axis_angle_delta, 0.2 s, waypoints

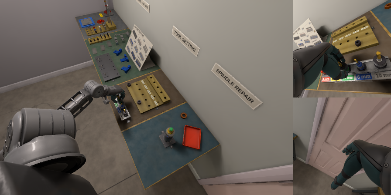R 344 -400 484, 0 0 -100, 100 0 0, 96, tips 15 -12 123, 21 106 124, 4 106 125, -13 107 122. L 245 562 68, 0 0 -100, -93 -36 0, 29, tips 16 -25 124, 23 -69 125, 6 -69 125, -10 -40 65. Base. Head 63 56. Camera 192 64 782, 25 50 -83, 89 -45 0

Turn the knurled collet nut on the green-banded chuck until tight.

right position: 0.0 0.0 0.1
left position: 0.1 0.0 0.0; rotation: 0.00 0.00 1.00 29.0; gripper: 2.1; thumb: -0.1 -0.4 0.0; index: 0.0 0.4 0.0; middle: 0.0 0.5 0.0; ring: 0.0 0.0 0.1
base: 0.0 0.0 0.0
